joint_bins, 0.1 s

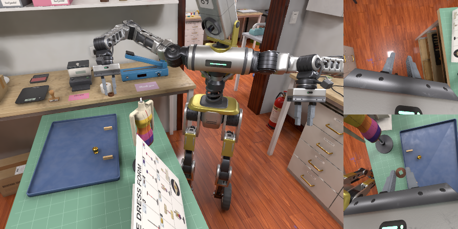R joints 51 118 -46 114 -60 68 -29, 323 -452 289, 36 20 -91, 50 -87 0, 27. L joints 126 88 -105 137 81 -88 -122, 368 332 284, 49 8 -87, 17 -99 0, 31. Torso joints 466. Base. Camera 1099 15 751, -81 -19 -56, -23 97 0

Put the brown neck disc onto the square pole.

117 113 155 128 122 141 141 54 128 128 128 128 128 128 128 72 128 128 128 128
